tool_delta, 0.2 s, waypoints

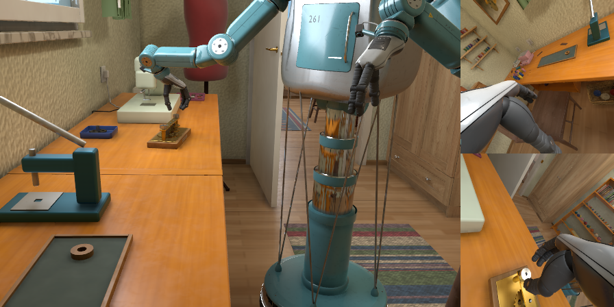R -208 301 1616, 0 100 0, 87 0 50, 36, tips 15 21 124, 23 73 125, 7 72 125. L 279 143 836, 0 100 0, 60 0 80, 96, tips 15 12 123, 21 -106 124, 4 -106 125. Base. Camera 413, 1 29 96, 100 -2 0

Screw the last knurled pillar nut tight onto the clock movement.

R494498458500500486526t500485500i500515500m500515500 L500500500500499501500 B500500500
